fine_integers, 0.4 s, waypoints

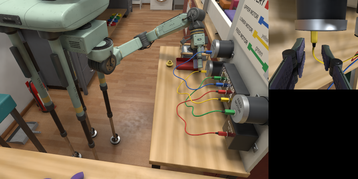R 694 167 111, 26 -51 -82, 16 -82 56, 30. Base. Camera 658 -647 598, -29 70 -65, 94 35 -4
69405,16728,11094,25375,3082,2801,2997,0,0,0

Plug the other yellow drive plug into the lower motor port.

64153,20116,17653,27230,3220,3229,6999,-2,-2,-1
